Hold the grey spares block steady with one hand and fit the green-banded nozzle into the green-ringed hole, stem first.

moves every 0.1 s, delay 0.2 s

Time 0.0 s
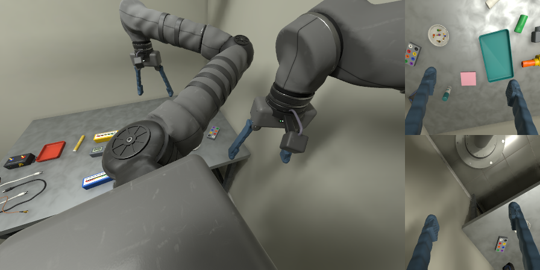C547 R532581306500600500400500510124e582508240 L444584394500600500400500510124e521537364

hold
Le501490497
Le501475491
Le501459486
Le498452482
Le495449480
Le492448478
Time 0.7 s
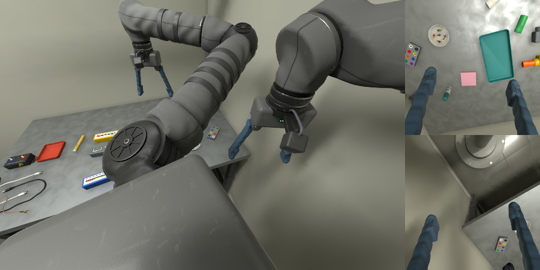C547 R532581306500600500400500510124e582508240 L444585393500600500400500510124e521526361

Le487448477
Le483449476
Le479451476
Le475453475
Le471455475
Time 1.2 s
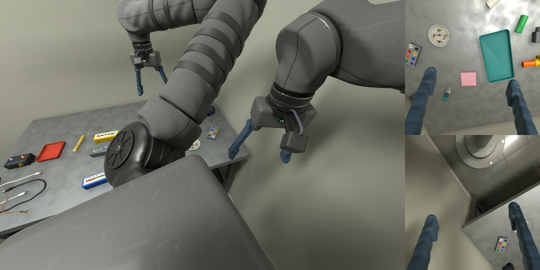C547 R532581306500600500400500510124e582508240 L444585393500600500400500510124e514504351

Le467457475
Le465462476
Le474474483
hold
hold
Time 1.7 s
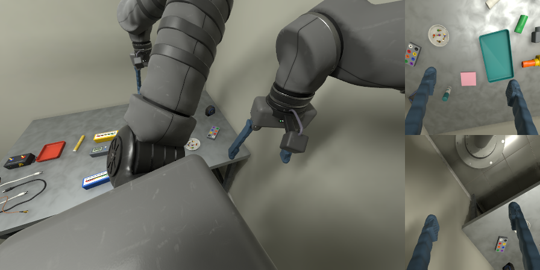C547 R532581306500600500400500510124e582508240 L444584394500600500400500510124e501486342

hold
hold
R489506507502506501460 L500500500500500500460
R478513515504512502460 L500500500500500500460
R468519522506518503460 L500500500500500500460
R465522525508521503500 L500501500500500500460
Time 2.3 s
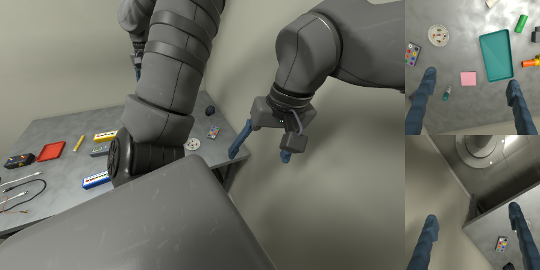C547 R529583308499600502401499516124e581509242 L444584394500600500400500510122e500486341

R466522525509522504500 L503505500499501499472
R468522525509522505500 L507510501498502497500
R472521525508522506500 L513517502497503495500
R476519525508522507500 L517520503497504495500e493504509
R482516524508523508500 L522523504497504495500e496505509
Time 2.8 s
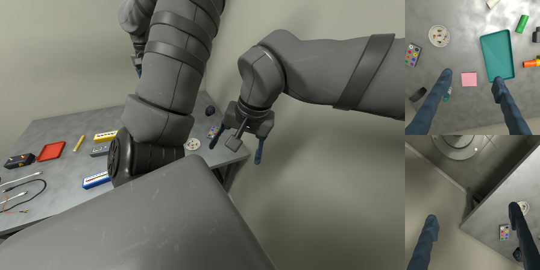C547 R516592319496599514411491545124e576516251 L446587394502600498401503512072e499486343

R487514524508523508461 L525524504497504496500e499507509
R492514524507522508500 L527525505497504496500
R495515525507522508500 L527525505498504497500
R499516527506522509500 L527524505498504498500
R500517527506522510500 L528522505498504498500
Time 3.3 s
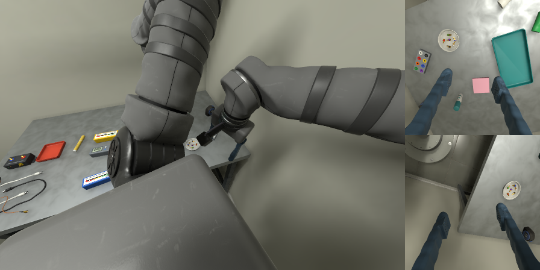C547 R510598328493597524430477568084e575523256 L455596395508600494402509517072e499490347

R502519527506522510500 L529522505498504499500
R502520527506521510500 L529522505498504499500e512511505
R503520527506521511500 L529522505499504500500e513512504
R504521527506521511500 L529521506499504500500e514512504
R504521526505521512500 L529521505499503500500e516514504
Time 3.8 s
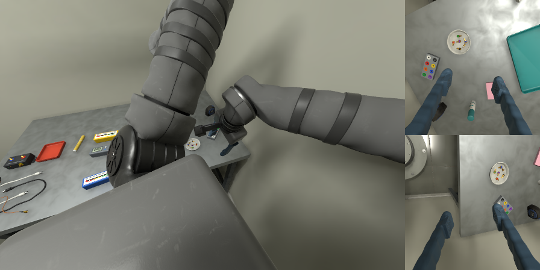C547 R511606340489593535459463584072e576533258 L467606397509599490403511522072e505495350

R504522524505521512500 L529521506499503500500e517515504
R505523523505521512500 L529521505499503501500e518516503
R506525523505520513500 L529521506499503501500e518517503
R506527522504520513500 L530521505499503501500e518517502
R506529521504520514500 L529521505499503502500e518518502
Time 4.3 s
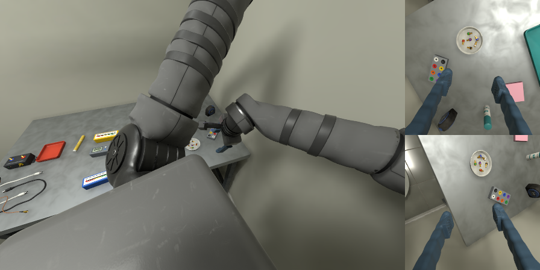C547 R513615351486588546494453588072e578545260 L480615399507599488404510527072e513502351

R505529520504520514500e503542499 L529521506499504502500
R504529518504519515500 L529522506499503502500
R504528517503519515500 L528522506499503502500
R503527516503519515500 L528523505499503502500
R504524515502519516500 L528522505499503502500
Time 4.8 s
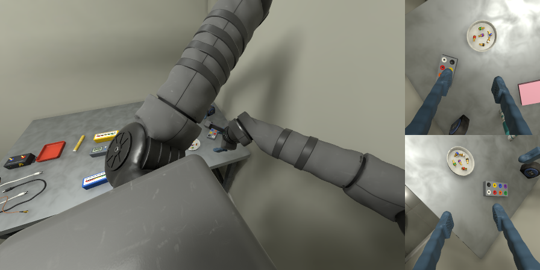C547 R515627359483582555529451582072e579563260 L492625402504599485405508531072e521511352

R504521514502518516500 L528523505499503502500
R506518513502518517500 L527523505499503503500
R505517512502518516500 L526524505499503503500
R507518511502518517500 L525525505498503503500e514525501
R507518511502517517500 L524526504498503503500e511526502
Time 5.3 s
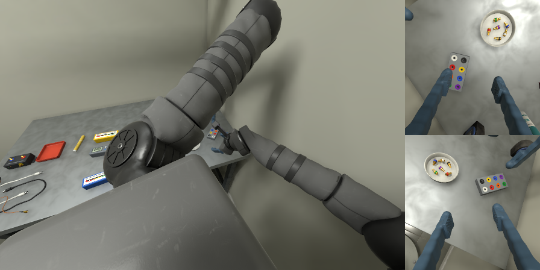C547 R517637366480576562561460568072e578578257 L504634404499599483407505535072e529522351

R509518509501517518500 L521525504498503503500
R509516509501517518500 L517523503499503503500
R511516507500517518500 L513521503499502502500
R512515507500516518500 L509519502499502502500
R515515505499516518500 L506516501
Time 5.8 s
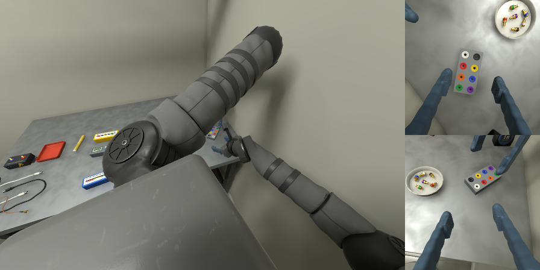C547 R520644370478569569584478549072e576593252 L513645405493598481408501540072e534533352

R515513504499515517500 L503513500499501501500
R512509502499511512500 L501509500
hold
hold
hold
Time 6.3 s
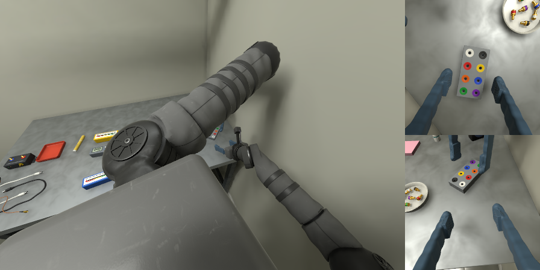C547 R526650371477565573595500530072e575603248 L515651405491597479409500541072e535538353

L500508500
L500515500e506517499
L500520500
L500517500
L500511500501501500500
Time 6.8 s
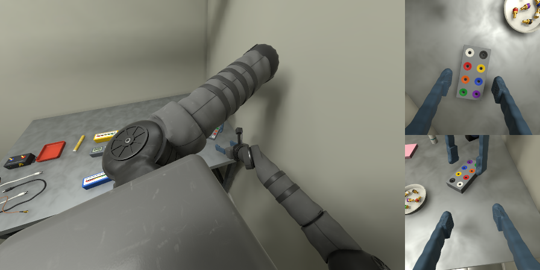C547 R526650371477564573596500530072e575603247 L515655405491597479409500541072e536542353

hold
hold
L500500500500500500500
hold
hold
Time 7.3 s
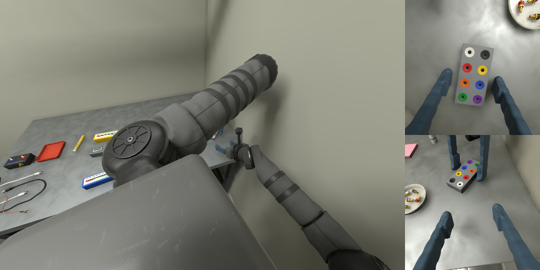C547 R526650371477564573595500530072e575603248 L515658405491597480409500542072e536545353

L500500500500500500474
hold
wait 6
L500500500500500500491
L499500500500500500490
L500500499500499500500
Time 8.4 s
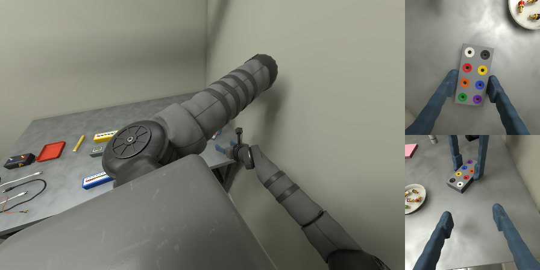C547 R526650371477564573595500530072e575603248 L515658405491598480409500542051e536545353

L502500493500494500500
L505500487500487500500
L507500481500482500500
L507500478500480500500
L507500477500479500500
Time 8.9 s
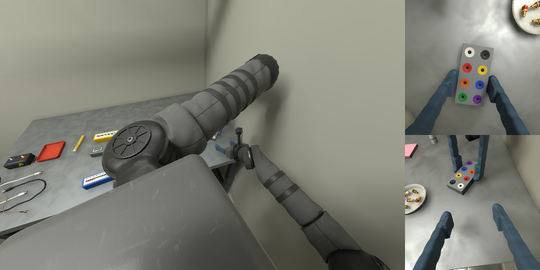C547 R526650371477564573595500530072e575603248 L516658402493598479405500531051e538544351

L508500477500479500500e509494488
L508500477499478500500
L508500477499478500500
L508500477499479500500e514502483
L508500477500479500500e517507479
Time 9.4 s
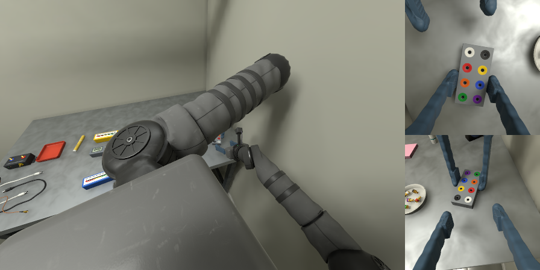C547 R526650371477564573595500530072e575603248 L519658392500598478400500499051e542542345

L507500478500480500500e516509479
L506500481500482500500e515509480
L504500487500488500500e510507486
hold
L501500498500498500500
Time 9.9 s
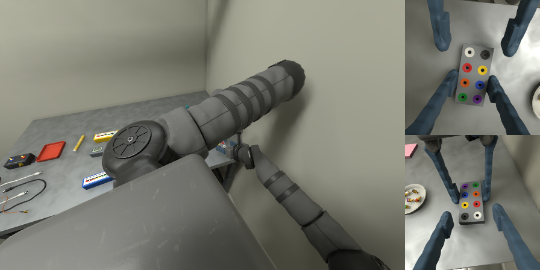C547 R526650371477564573595500530072e575603248 L522658384506598479404500473051e548545337

hold
hold
L500500500500500500521
hold
hold
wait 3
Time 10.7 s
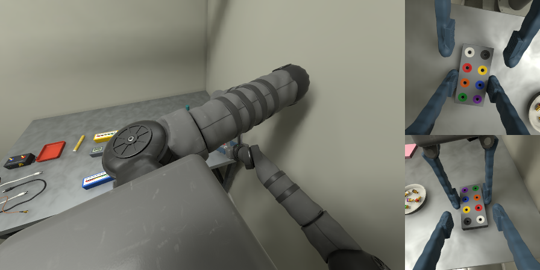C547 R526650371477564573595500530072e575603248 L522658383507598479404500470065e549545336

L500499500
L500493500
L499486500
L493480498498501499500
L484479495494503497500
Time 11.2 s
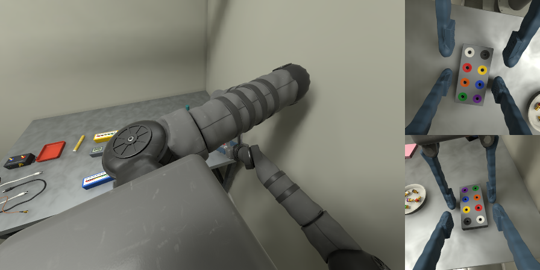C547 R526650371477564573595500530072e575603248 L522655383507598479404500470072e549544336

L467481490489506495500
L453484486485509494500e462479545
L444485483481510494500e454483551
L442484483479510495500e450488550
L443484483478509496500e452496545
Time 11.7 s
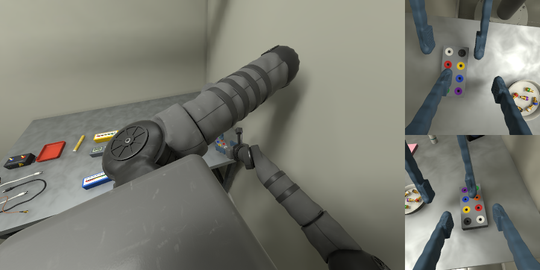C547 R526650371477564573595500530072e575603248 L506647378510591461402502480072e538536348

L446486485478509498500e454502540
L453491486478508499500
L460498489478507500500
L471507491480506499500
L481514494482505499500
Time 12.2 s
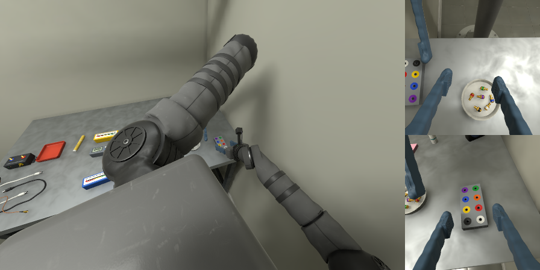C547 R526650371477564573595500530072e575603248 L485643373506574433400500491072e519537365

L491513497
hold
hold
L500500500500500500500
L500500500
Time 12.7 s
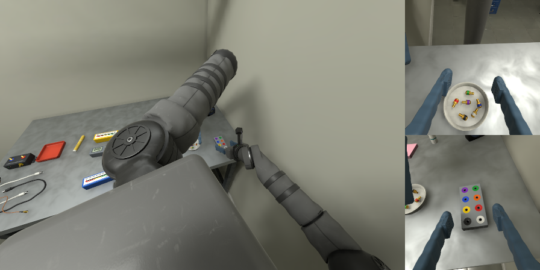C547 R526650371477564573595500530072e575603248 L482647372504565424400500495072e512546371

hold
L500500500500500500460
L500500500500500500460
L500500500500500500460
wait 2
L500500500500500500469
hold
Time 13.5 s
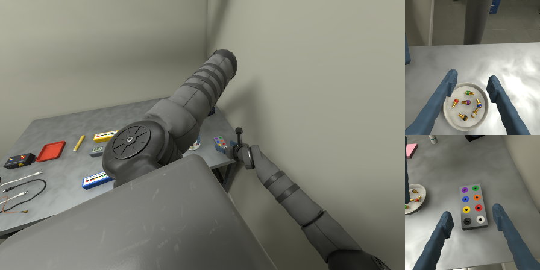C547 R526650371477564573595500530072e575603248 L482647372504565424400500495032e512547371

hold
L500501500
L500506500
L500512500
L500516500
L500517500
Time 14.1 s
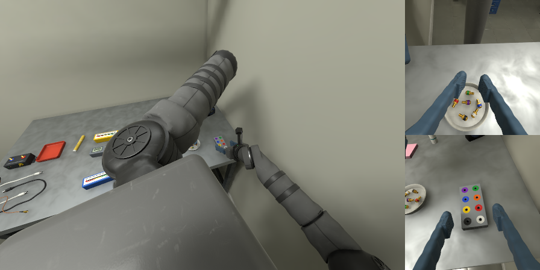C547 R526650371477564573595500530072e575603248 L482648371504564424400500495023e512548372

L500516500e503518499
L500515500e505519498
L501512501e507518497
L500509500e506515497
hold
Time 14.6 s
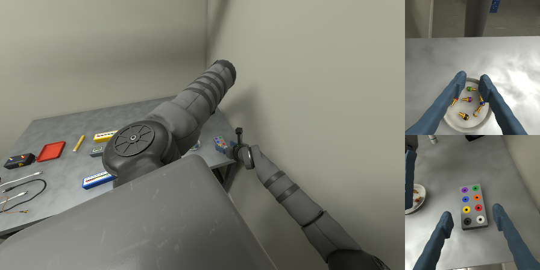C547 R526650371477564573595500530072e575603248 L482655371504564423400500495023e513556371

L500503500
hold
hold
hold
hold
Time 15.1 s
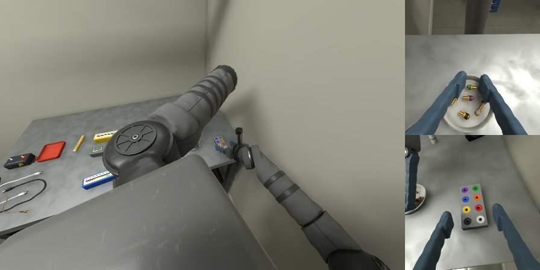C547 R526650372477564573595500530072e575603248 L482656372504564424400500495023e514558371

hold
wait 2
L500501499500500500490
L500501499500500500490
L500501499500500500490
hold
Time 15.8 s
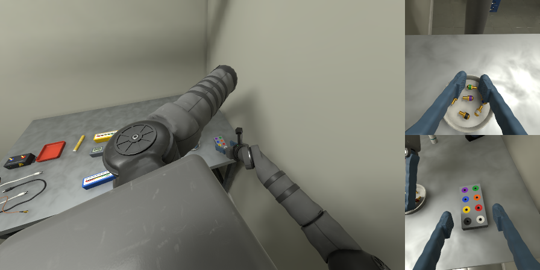C547 R526650371477564573595500530072e575603248 L482656372504564424400500495020e514558371

hold
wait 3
L500494500
L500488500501502499500
L500485500502508496500
L500488501504515493500
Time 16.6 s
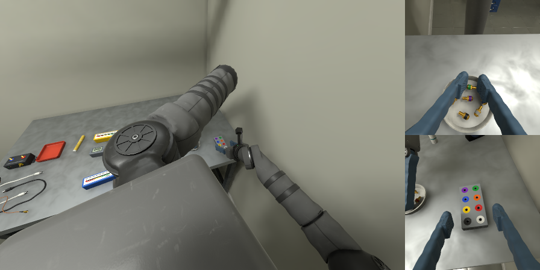C547 R526650371477564573595500530072e575603247 L482654372504565424400501496016e515556371

L501492501506520491500
L501494502507522490500e515479490
L503495503508522491500e516477488
L503495504508522491500
L504496504509521492500
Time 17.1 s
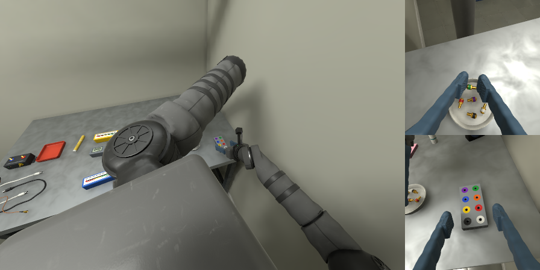C547 R526650371477564573595500530072e575603248 L482651372492572431404513525016e520548367

L505496504509521492500
L505496505510521493500
L506496506510522494500
L507496506510522494500e517477480
L508497506510522494500e515477480
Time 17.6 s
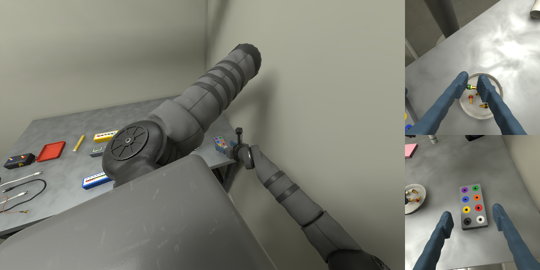C547 R526650372477564573595500530072e575603248 L484649374481582446419518556016e528539359

L509497507510521494500e513477480
L509497507511521495500e514478479
L510497508510521496500
L511498508510522496500
L511498508510522496500
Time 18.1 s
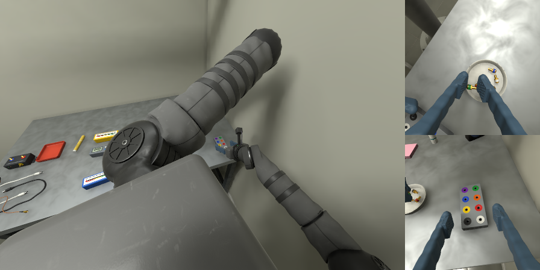C547 R526650371477564573595500530072e575603248 L488648377475590464439514578016e534529351

L511498508510522496500
L511498508509522496500
L512499509509523497500e501480486
L513499509508523497500
L513499509508523497500
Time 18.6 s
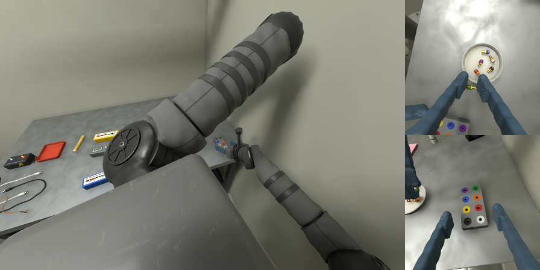C547 R526650371477564573595500530072e575603248 L492647380472595486469505595016e537521343

L513499509507523497500
L513500508507523498500
L513500508507524498500
L512500508506523498500
L508500505504516499500
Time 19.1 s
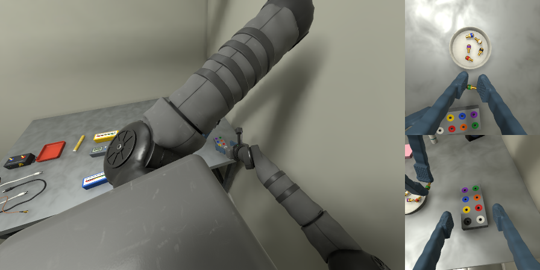C547 R526650371477564573595500530072e575603248 L498647384474596506503495600016e535514340

L505500503502508499500
hold
hold
hold
L504500502501508500500
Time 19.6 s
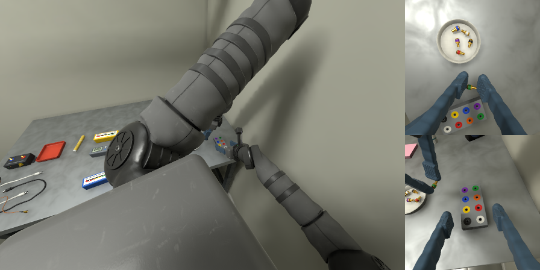C547 R526650371477564573595500530072e575603248 L500647385477596513517491598016e532511341

L508501505502516499500e493494503
L510501506503521499500e496495501
L510501506503521499500e500498498
L509500506503520499500e503500497
L509501505502520499500e504501496
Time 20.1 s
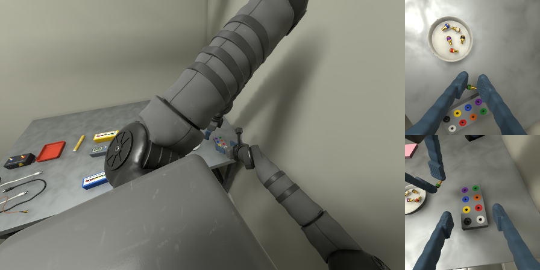C547 R526650371477564573595500530072e575603248 L503647387481596519536489592016e531510341

L508501506502521499500
L509501506502522499500
L510501507502524499500e535526474
L511501507502525499500e539533471
L511502506502525499500e535535473
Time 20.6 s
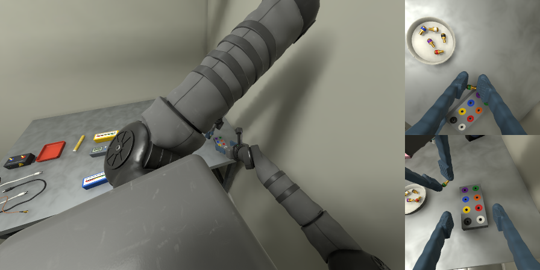C547 R526650372477564573595500530072e575603248 L507648389491596527565485574016e537514336

L511502505501525500500e524528482
L510502505500525500500e513520492
L509502504500524500500e505512500
L508502504500524500500
L507503503500524500500
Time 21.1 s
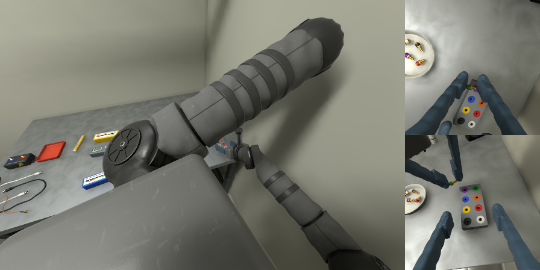C547 R526650371477564573595500530072e575603248 L511649391500596529586485549016e547525329

L506503503499525500500
L506503502499525500500e495503511
L505503502499525500500e493501513
L504502502499524501500e492500513
L504503502498524501500e492500513
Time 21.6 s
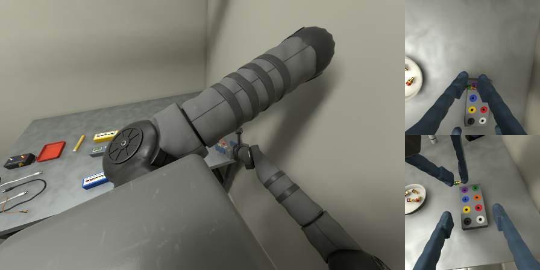C547 R526650371477564573595500530072e575603248 L514650392510596526598486515016e546527332

L504503501498524501500e492500513
L503503501499525501500e492500513
L503503500499525501500e492500512
L502503500499524501500e491500512
L502503500499524501500e491499512
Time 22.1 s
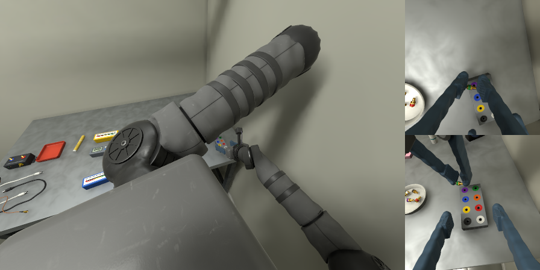C547 R526650371477564573595500530072e575603248 L516651393517597519596488476016e543527338

L501503500499522501500e492499511
L501502500499516501500e494499508
hold
hold
hold
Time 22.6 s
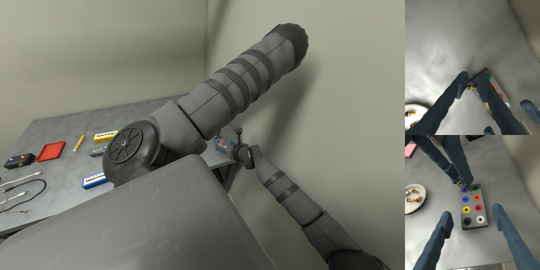C547 R526650371477564573595500530072e575603247 L516652393520597513588488454016e540527342

L500503500500498500500
L500505500499496499500
L500507500
L500506500
hold
hold
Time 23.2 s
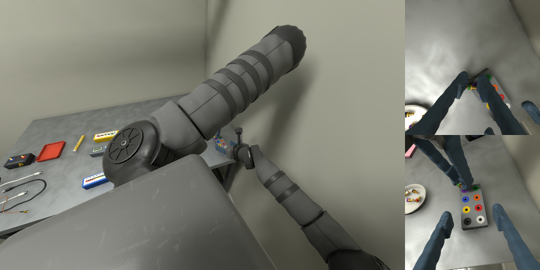C547 R526650371477564573595500530072e575603248 L516654393520597513589487456016e540529343

hold
L500501500500500500510
L500501500500500500508
hold
hold
hold
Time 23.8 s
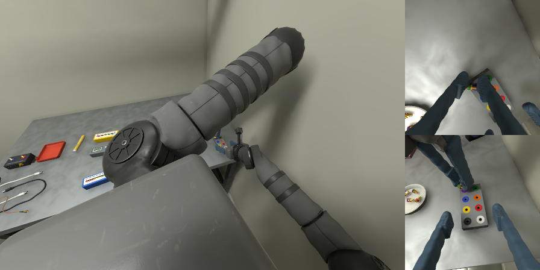C547 R526650371477564573595500530072e575603248 L516655393520597513589487457027e540529343

hold
hold
hold
L500497500500499501500
L500493500499498501500
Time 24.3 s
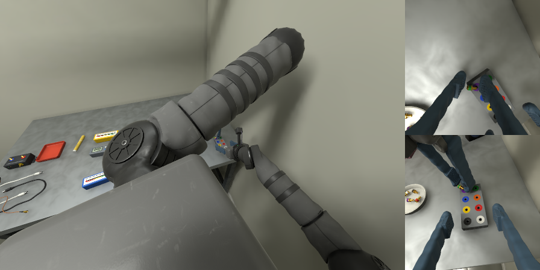C547 R526650371477564573595500530072e575603248 L516655393520597513589487457025e540529343

L500491500497494502500
L499492500494488504500
L498495499491483505500
L498498499490480505500
L497499499489479504500
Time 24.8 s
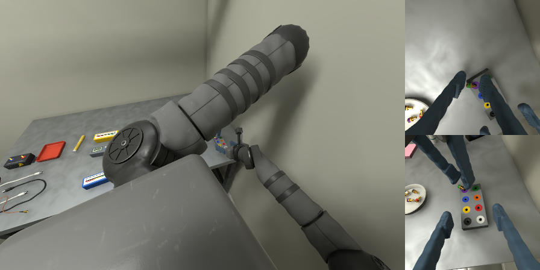C547 R526650371477564573595500530072e575603248 L516652393515598509594489468025e541528340

L497499499489480504500e501507502
L498500498489480503500e499507505
L497500498489480502500
L497500499489479502500
L497500499489479501500
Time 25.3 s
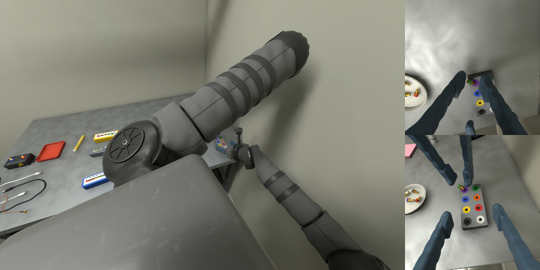C547 R526650371477564573595500530072e575603248 L515651392508600495600492502025e542531341

L497501499489480500500
L497501498490480499500
L497501499490480499500
L498501499490479498500
L498502499490479498500
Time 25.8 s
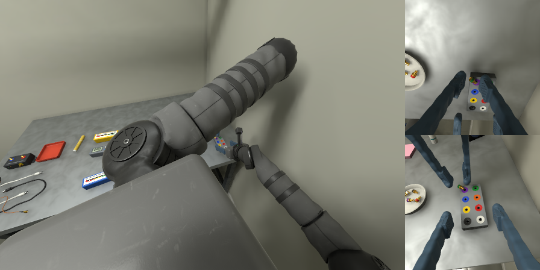C547 R526650371477564573595500530072e575603248 L514652392511598484595494530025e539535346

L498502499490479497500
L498502499490480496500
L499501499491480495500
L498502499491479494500
L499502499491479494500
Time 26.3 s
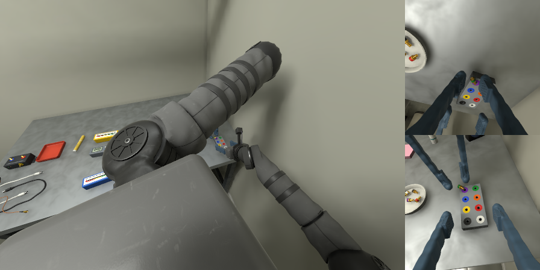C547 R526650371477564573595500530072e575603247 L513652391523594474580497561025e534538354

L499502500492479494500
L500502501492480493500
L500502500493479493500e480500516
L501502501494479492500
L501501500495483494500
